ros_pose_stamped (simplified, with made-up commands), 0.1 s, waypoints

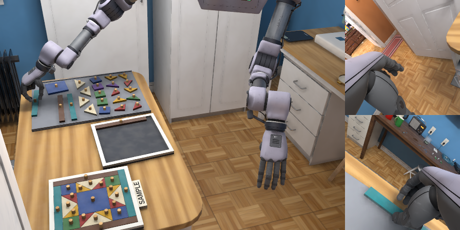R 294 -788 59, 1 1 -100, 51 -86 0, 24, tips 15 27 125, 22 66 126, 5 66 125, -11 40 66, -27 38 59. L 594 186 104, 0 0 -100, -100 0 0, 96, tips 15 12 123, 26 -105 124, 5 -106 125, -16 -106 122, -40 -102 103. Base. Camera 1490 77 894, -81 -17 -56, -21 98 1
right_pose: {position: {x: 0.2941, y: -0.7876, z: 0.0594}, orientation: {x: -0.964, y: -0.265, z: -0.006, w: 0.002}}
right_gripper: {position: 0.0238}
right_thumb: {thumb_x: 0.0151, thumb_y: 0.0272, thumb_z: 0.1248}
right_index: {index_x: 0.0221, index_y: 0.0660, index_z: 0.1258}
right_middle: {middle_x: 0.0050, middle_y: 0.0659, middle_z: 0.1252}
right_ring: {ring_x: -0.0113, ring_y: 0.0402, ring_z: 0.0656}
right_little: {little_x: -0.0270, little_y: 0.0375, little_z: 0.0593}
left_pose: {position: {x: 0.5944, y: 0.1856, z: 0.1036}, orientation: {x: 0.707, y: -0.707, z: 0.000, w: 0.000}}
left_gripper: {position: 0.0960}
left_thumb: {thumb_x: 0.0150, thumb_y: 0.0120, thumb_z: 0.1231}
left_index: {index_x: 0.0259, index_y: -0.1054, index_z: 0.1244}
left_middle: {middle_x: 0.0050, middle_y: -0.1062, middle_z: 0.1253}
left_ring: {ring_x: -0.0161, ring_y: -0.1063, ring_z: 0.1217}
left_little: {little_x: -0.0397, little_y: -0.1020, little_z: 0.1032}
base: {forward: 0.0000, left: 0.0000, turn_left: 0.000}

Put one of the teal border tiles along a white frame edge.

right_pose: {position: {x: 0.2713, y: -0.8050, z: 0.0534}, orientation: {x: -0.981, y: -0.192, z: -0.001, w: -0.002}}
right_gripper: {position: 0.0244}
right_thumb: {thumb_x: 0.0152, thumb_y: 0.0274, thumb_z: 0.1241}
right_index: {index_x: 0.0220, index_y: 0.0659, index_z: 0.1258}
right_middle: {middle_x: 0.0050, middle_y: 0.0654, middle_z: 0.1252}
right_ring: {ring_x: -0.0114, ring_y: 0.0399, ring_z: 0.0653}
right_little: {little_x: -0.0271, little_y: 0.0379, little_z: 0.0589}
left_pose: {position: {x: 0.5944, y: 0.1858, z: 0.1037}, orientation: {x: 0.707, y: -0.707, z: 0.000, w: 0.000}}
base: {forward: -0.0005, left: 0.0005, turn_left: 0.001}
